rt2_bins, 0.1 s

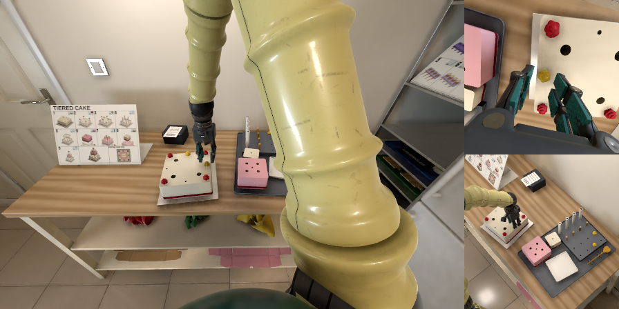R 652 -325 142, 0 0 -100, 66 75 0, 37. Base. Head -37 38. Camera 118 -52 615, 62 -48 -62, -61 -80 0

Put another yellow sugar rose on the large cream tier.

0 128 113 137 128 128 128 170 128 128 128 128 128
